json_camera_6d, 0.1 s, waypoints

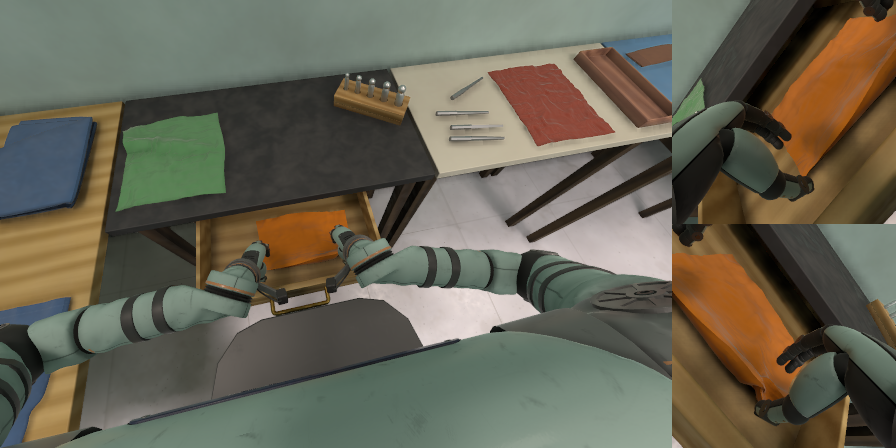R 11 63 637, -3 42 91, -37 -85 39, 44, tips 13 11 104, 17 67 105, 3 68 105. L -168 98 615, -3 42 90, 6 90 -42, 44, tips 13 -11 104, 18 -67 105, 4 -67 105. Base. Camera 1343, 3 -42 -91
{"right": {"position": [0.011, 0.063, 0.637], "rotation": [-0.930, 0.321, -0.178, -0.366, -0.847, 0.386], "gripper": 0.044, "thumb": [0.013, 0.011, 0.104], "index": [0.017, 0.067, 0.105], "middle": [0.003, 0.068, 0.105]}, "left": {"position": [-0.168, 0.098, 0.615], "rotation": [0.998, -0.044, 0.053, 0.062, 0.904, -0.422], "gripper": 0.044, "thumb": [0.013, -0.011, 0.104], "index": [0.018, -0.067, 0.105], "middle": [0.004, -0.067, 0.105]}, "base": [0.000, 0.000, 0.000]}

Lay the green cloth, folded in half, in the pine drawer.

{"right": {"position": [0.011, 0.050, 0.616], "rotation": [-0.930, 0.321, -0.178, -0.366, -0.847, 0.386], "gripper": 0.056, "thumb": [0.013, 0.003, 0.105], "index": [0.017, 0.075, 0.105], "middle": [0.003, 0.076, 0.105]}, "left": {"position": [-0.169, 0.085, 0.595], "rotation": [0.998, -0.044, 0.052, 0.062, 0.905, -0.422], "gripper": 0.056, "thumb": [0.013, -0.003, 0.104], "index": [0.018, -0.075, 0.105], "middle": [0.004, -0.075, 0.105]}, "base": [0.000, 0.000, 0.000]}
